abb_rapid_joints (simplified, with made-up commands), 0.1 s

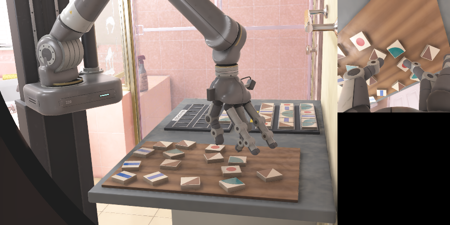R joints -27 39 -7 91 -10 58 2, 619 228 78, 1 0 -100, 100 2 1, 52, tips 0 -39 176, 30 124 157, 0 36 178, -30 123 158. Torso joints 714. Base. Camera 1471 -527 472, -80 53 -26, 57 82 -6
MoveAbsJ [-27.0,38.9,-6.5,91.3,-10.3,57.6,2.3], v10, fine, tool0;
g_MoveTo 51.9;
Set_thumb [0.0,-38.9,176.0];
Set_index [30.3,124.4,156.9];
Set_middle [0.0,36.4,178.3];
Set_ring [-30.3,123.4,158.2];
Set_torso [713.8];
Set_base [0.0,0.0,0.0];

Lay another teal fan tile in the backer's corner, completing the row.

MoveAbsJ [-23.5,42.2,-7.8,85.5,-9.9,60.5,1.6], v300, fine, tool0;
g_MoveTo 52.5;
Set_thumb [0.0,-38.5,176.0];
Set_index [30.3,124.5,156.8];
Set_middle [0.0,36.6,178.3];
Set_ring [-30.3,125.5,156.4];
